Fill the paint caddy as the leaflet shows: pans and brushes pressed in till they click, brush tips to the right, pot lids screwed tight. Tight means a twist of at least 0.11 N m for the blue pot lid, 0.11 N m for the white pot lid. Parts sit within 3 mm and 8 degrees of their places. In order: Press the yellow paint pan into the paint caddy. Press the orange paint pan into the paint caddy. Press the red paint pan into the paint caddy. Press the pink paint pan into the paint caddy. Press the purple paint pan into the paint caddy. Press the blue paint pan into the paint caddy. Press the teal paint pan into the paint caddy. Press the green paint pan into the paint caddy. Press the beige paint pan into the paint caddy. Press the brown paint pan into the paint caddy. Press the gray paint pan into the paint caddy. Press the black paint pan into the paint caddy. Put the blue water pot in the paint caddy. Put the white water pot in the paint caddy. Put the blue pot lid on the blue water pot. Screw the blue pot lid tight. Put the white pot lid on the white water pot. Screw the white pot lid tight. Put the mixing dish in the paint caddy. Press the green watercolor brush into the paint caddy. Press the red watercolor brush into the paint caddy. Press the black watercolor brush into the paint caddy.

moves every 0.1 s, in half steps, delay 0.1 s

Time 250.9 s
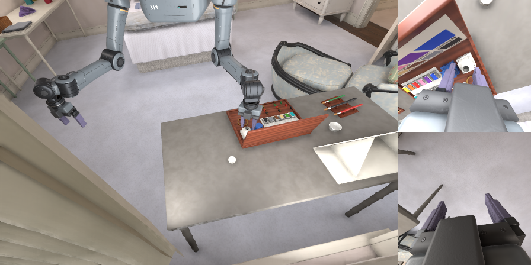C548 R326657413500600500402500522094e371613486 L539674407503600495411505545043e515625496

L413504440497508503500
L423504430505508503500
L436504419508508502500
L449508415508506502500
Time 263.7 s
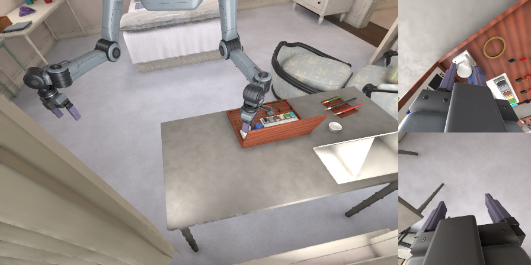C548 R326645413500600500402500522094e371601486 L542680411500600501546500589041e525613491

L500500500498396500500
L500498500498396498500
L500500500500394498500
L500500500500394500500
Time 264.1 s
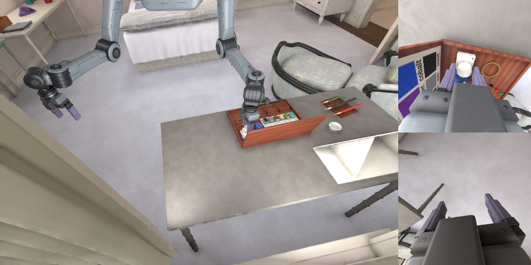C548 R326645413500600500402500522094e371601486 L542679411500600500467500594041e521613495

L500500500500396500500
L500500500500396498500
L500500500498396498500
L502500500498396500500
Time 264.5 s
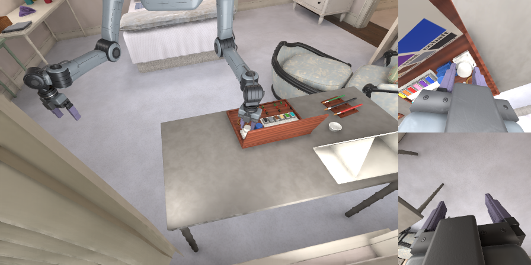C548 R326645413500600500403500522094e371601486 L542680411500600501409500541041e519613497

L500500502500396500500
L498500500500396500500
L500500498500394500500
L500502500500394500500
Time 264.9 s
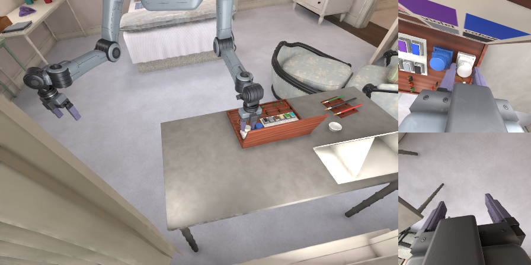C548 R326645413500600500402500522094e371601486 L542679411500600500408500462041e517612497

L500500500500396498500
L500500500500396498500
L502500498500396500500
L500500500500396500500
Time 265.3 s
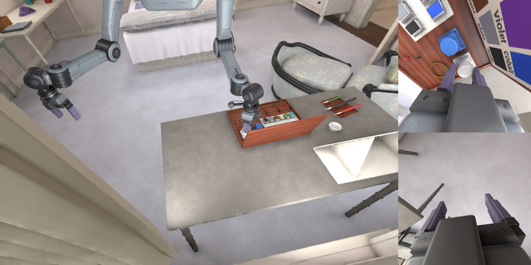C548 R326645413500600500402500522094e371601486 L542680411500600500464500407041e517613495

L500500500500394500500
L500500500500396500500
L500500500500396498500
L500500500500402498500
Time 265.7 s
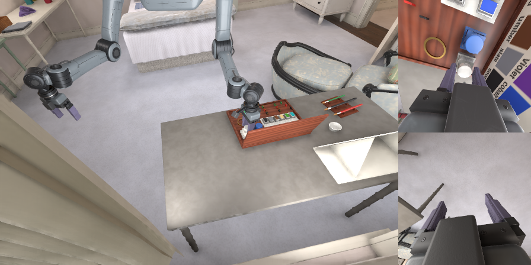C548 R326645413500600500402500522094e371601486 L542680411500600500543500410041e515613491

L500500500500440500500
hold
hold
L500500500500502500490
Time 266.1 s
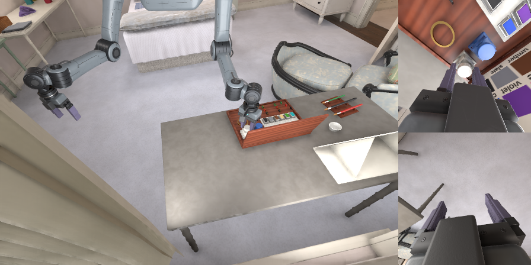C548 R326645413500600500402500522094e371601486 L542680411500600500573500431041e513612487

hold
hold
hold
L500500500500508500500
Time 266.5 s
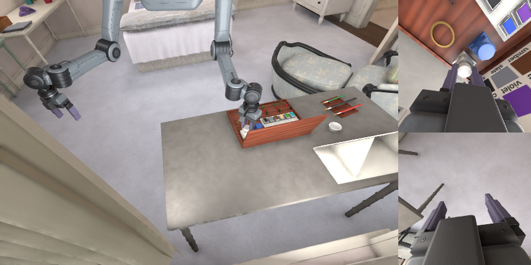C548 R326645413500600500402500522094e371601486 L542680411500600500572500431034e513612487

L500500500500546500500
L502500500500586500496
L502500500500606500500
L502500500500608500500
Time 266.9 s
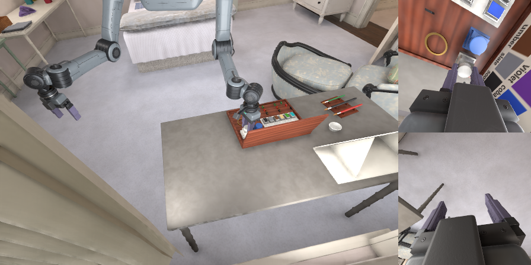C548 R326645413500600500402500522094e371601486 L542680411500600500535500406034e515613490

L502500500500608500500
L502500500500610500500
L502500500500608500500
L502500500500608500500
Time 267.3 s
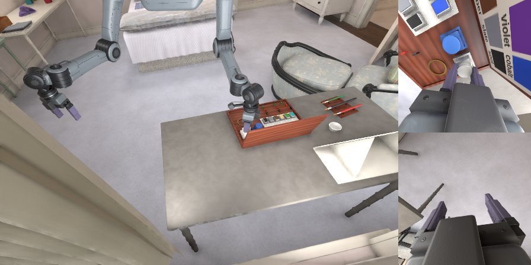C548 R326645413500600500403500522094e371601486 L542680411500600500454500411033e516613495

L500500500500608500500
L502500500500608500500
L502500500500608500500
L502500500500608500500
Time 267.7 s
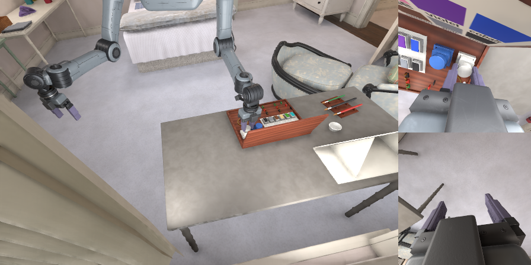C548 R326645413500600500402500522094e371601486 L542680411500600500403500474033e517612497

L502500500500608500500
L502500500500606500500
L502502500500608500500
L502502500500608500500
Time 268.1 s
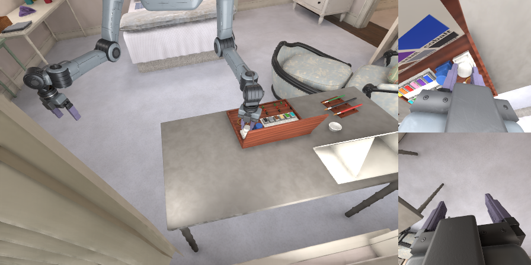C548 R326645413500600500402500522094e371601486 L541680411500600500416500554033e519612497

L502500498500608500500
L502500498500608498500
L502500498500606498500
L502500500502608500500
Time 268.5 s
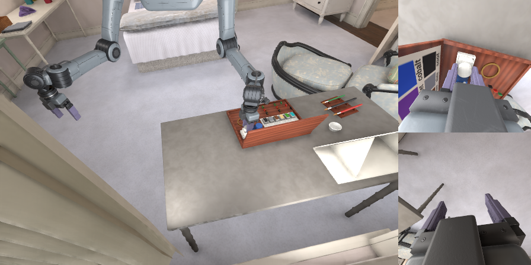C548 R326645413500600500402500522094e371601486 L542680411501600500484500599034e522613495

L500500500502608500500
L500500500500608500500
L502500498500608500500
L502502500502600500500e527498479
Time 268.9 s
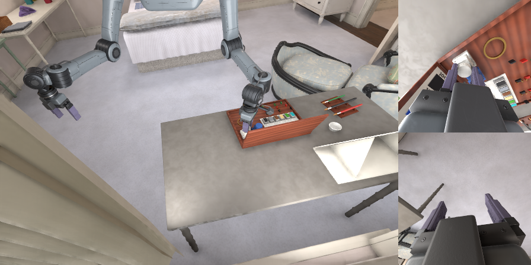C548 R326645413500600500402500522094e371601486 L542680411501600500562500578033e528612492

L502500500502562500500
L500500500
hold
hold
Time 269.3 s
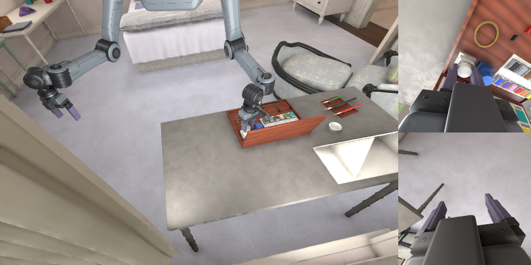C548 R326645413500600500402500522094e371601486 L542680411500600500587500549033e531612489

L502500500500500500514
L502500500500500500508
hold
L500500500
L498500500500492500500
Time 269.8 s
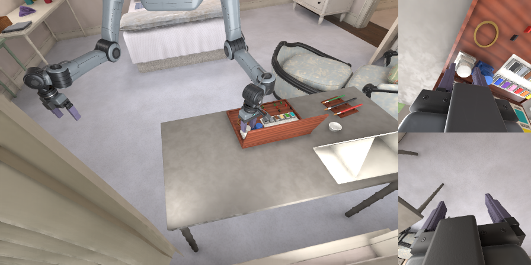C548 R326645413500600500402500522094e371601486 L542680411500600500587500550048e531612489

L498500498500454500500
L500500500500412500500
L500500500500394498500
L500500502500392498500
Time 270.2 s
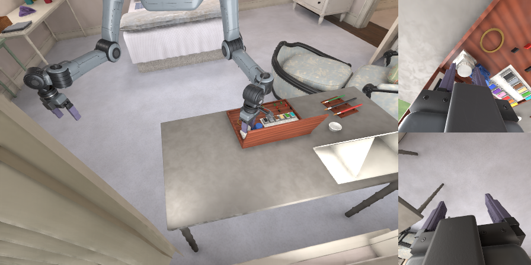C548 R326645413500600500402500522094e371601486 L542680411500600500572500569041e527613490

L500500500498394498500
L500500500498392500500
L500500500498392500500
L500500500500392500500
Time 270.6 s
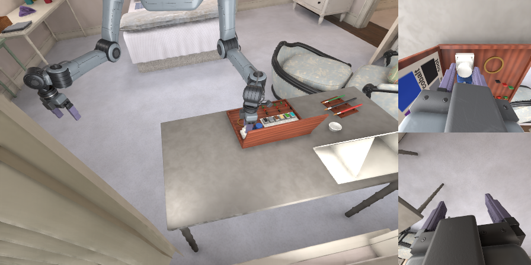C548 R326645413500600500402500522094e371601486 L542680411500600500487500599041e522613494

L500500500500392498500
L500500500500392498500
L500500500500392500500
L500500500500394500500
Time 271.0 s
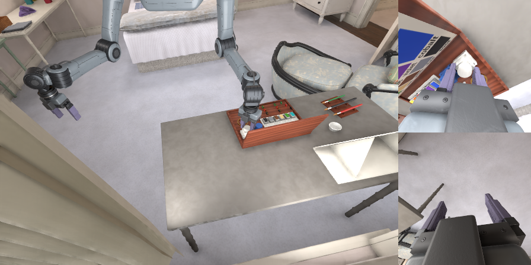C548 R326645413500600500402500522094e371601486 L542680411500600500417500556041e519613497

L500500500500394498500
L500500500500392498500
L500500500498392500500
L500500500498392500500
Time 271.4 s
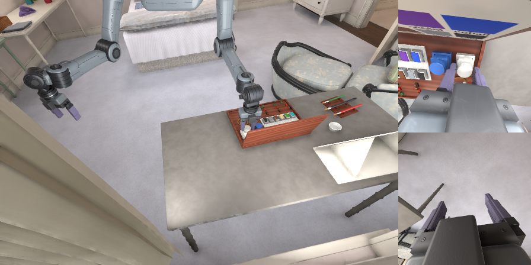C548 R326645413500600500402500522094e371601486 L542680411500600501403500477041e518613497

L500500500500392500500
L500500498500392500500
L500500498500392498500
L500500500500394498500
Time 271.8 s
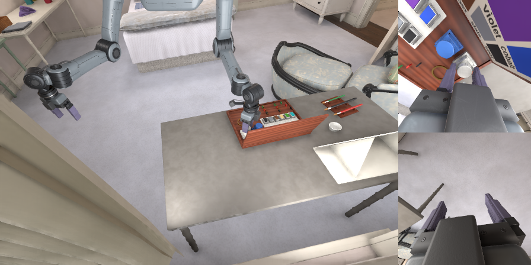C548 R326645413500600500402500522094e371601486 L542680411500600500452500412041e516613495

L500500500500392500500e492498470
L500500500500400500500
L498500500500438500500
hold
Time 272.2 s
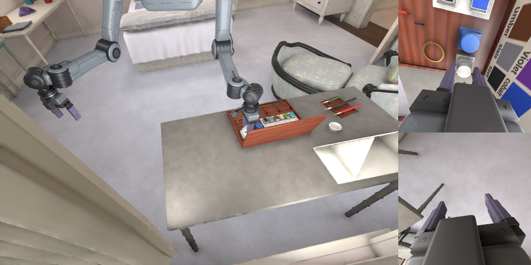C548 R326645413500600500402500522094e371601486 L542680411500600500530500405041e514613490

hold
L502500500502500500489
hold
hold
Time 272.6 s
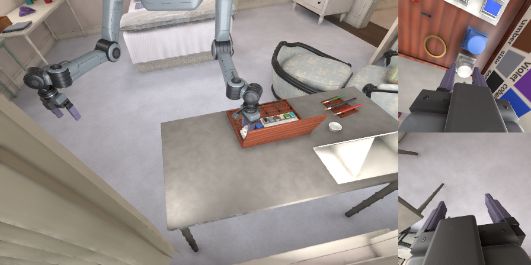C548 R326645413500600500402500522094e371601486 L542680411500600500539500408041e514613489

hold
L500500500500508500500
L500500500500544500500
L500500500498580500496
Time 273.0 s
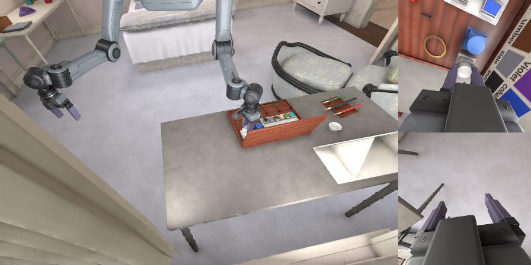C548 R326645413500600500402500522094e371601486 L542680411500600501537501407033e515613489

L500500500498596500500
L500500498500598500500
L500500498500598500500
L500500500500598500500
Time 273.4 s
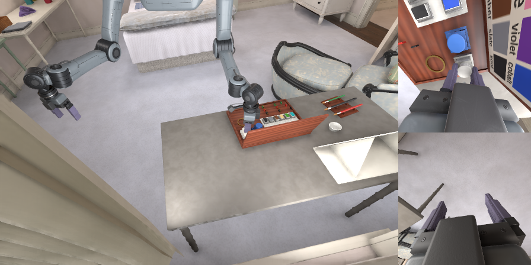C548 R326645413500600500402500522094e371601486 L542680411500600500470501405033e517613494

L500500500500598500500
L502500500500598502500
L500500500500598502500
L500500500500598500500
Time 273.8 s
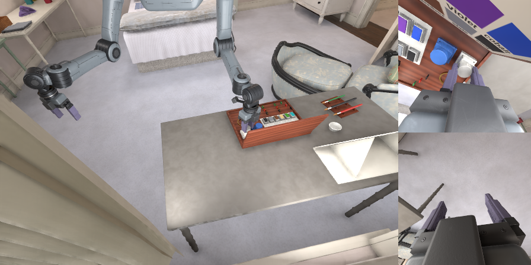C548 R326645413500600500403500522094e371601486 L542680411500600500413500451033e517613497

L500500500500598500500
L502502500500598500500
L502502500500598500500
L502500500500596500500
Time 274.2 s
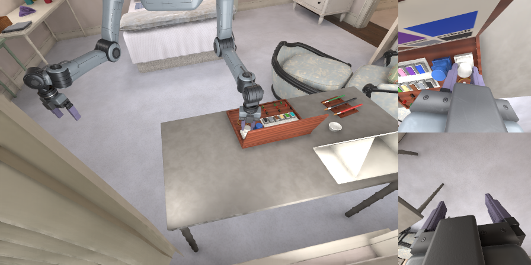C548 R326645413500600500402500522094e371601486 L542680411500600500403500525033e518613498

L502500500500598498500
L502502500500598498500
L502502500502598500500
L502500500502598500500
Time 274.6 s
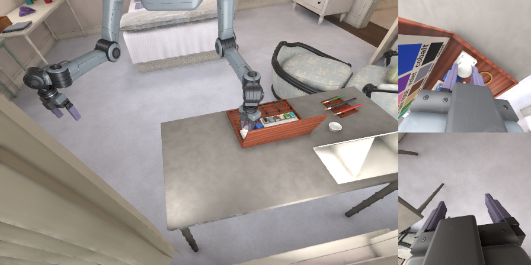C548 R326645413500600500403500522094e371601486 L541681411500600500447501585033e521613497

L502500500500598500500
L502502500500596500500
L502502500502598500500
L502502500500592500500
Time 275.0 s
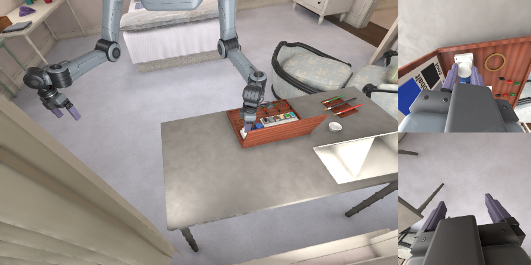C548 R326645413500600500402500522094e371601486 L541681411500600500520500598033e524613494

L502500500500556498500
L502500500500520498500
hold
hold
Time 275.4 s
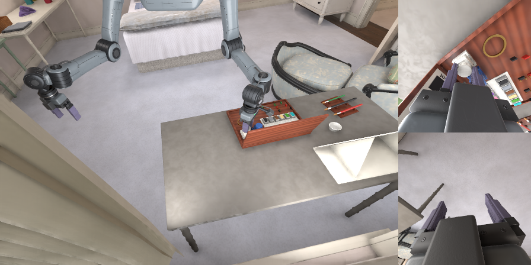C548 R326645413500600500402500522094e371601486 L542681411501600500559500581034e528612491

L500500500500528500500
L500500500502550500500
L502500500502538500500
hold
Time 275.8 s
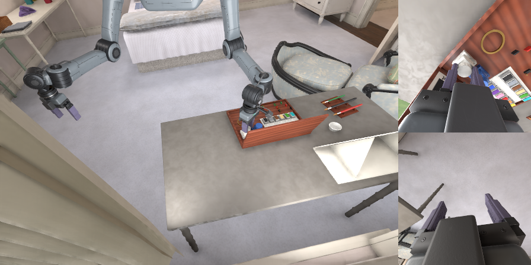C548 R326645413500600500402500522094e371601486 L542681411501600500573499568034e530612490

hold
hold
L500502502500502500514
L500502502500502500510
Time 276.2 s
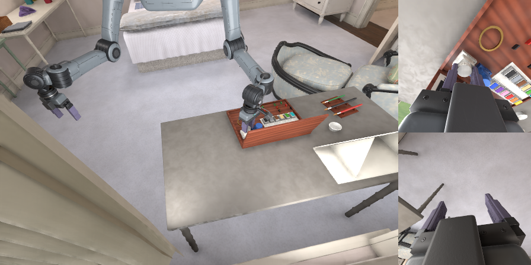C548 R326645413500600500402500522094e371601486 L542681411500600500577500564033e530612490

hold
hold
hold
hold
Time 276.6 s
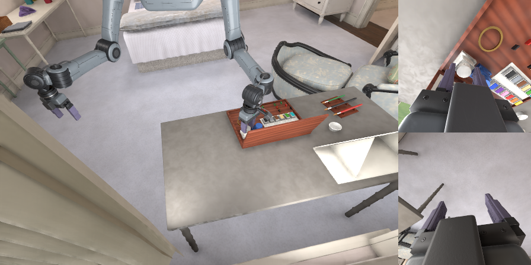C548 R326645413500600500402500522094e371601486 L542681411500600500577499564043e531612490

L500498498500494500500
L500498498500454500500
L500500500500412500500
L498502502500394500500
